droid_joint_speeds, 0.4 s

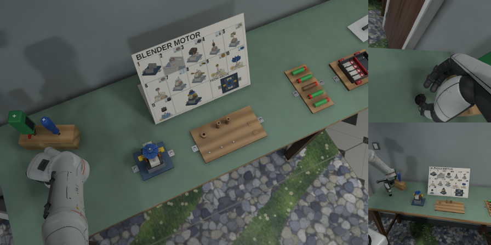R joints -18 32 106 -110 -30 94, 613 287 857, -1 0 -100, 52 85 0, 38, tips 21 37 176, 33 96 178, 9 97 178, -14 57 94, -30 56 85. Torso joints 527. Base. Camera 302 -98 1928, 39 -7 -92, -17 -99 0

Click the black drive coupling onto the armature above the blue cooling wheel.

[0.00, 0.02, 0.00, 0.04, 0.01, -0.05, 0.72, 0.000, 0.000, 0.000, 0.000, 0.000, 0.000, 0.000, 0.000, 0.000, 0.000, 0.000, 0.000, 0.000, 0.000, 0.000, 0.000, 0.000, 0.000, 0.000]
